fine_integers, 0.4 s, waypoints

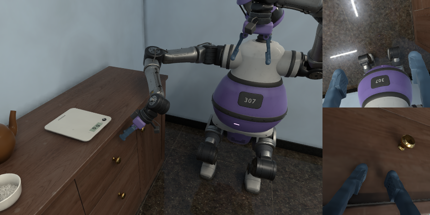R 613 -486 169, 28 -64 -72, 96 18 22, 30. L 442 -50 510, 0 0 -100, 0 -100 0, 100. Camera 1236 -69 753, -79 -32 -52, -37 93 0
61263,-48587,16853,16140,17842,-3993,3049,44222,-5038,51015,31413,-4,-1,10000

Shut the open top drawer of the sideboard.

61303,-42148,24252,16058,17849,-4001,6049,44219,-5084,51014,31416,-7,-1,10000
